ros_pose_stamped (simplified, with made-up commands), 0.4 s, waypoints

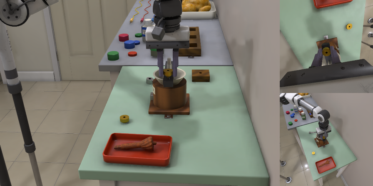R 727 -337 138, 0 0 -100, -99 14 0, 26. Camera 637 -1213 512, 1 90 -44, 100 -4 -5
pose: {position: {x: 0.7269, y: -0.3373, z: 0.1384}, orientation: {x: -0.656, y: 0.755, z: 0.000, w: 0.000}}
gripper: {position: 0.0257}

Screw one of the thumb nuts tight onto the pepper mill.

pose: {position: {x: 0.7269, y: -0.3373, z: 0.1346}, orientation: {x: -0.656, y: 0.755, z: 0.000, w: 0.000}}
gripper: {position: 0.0008}
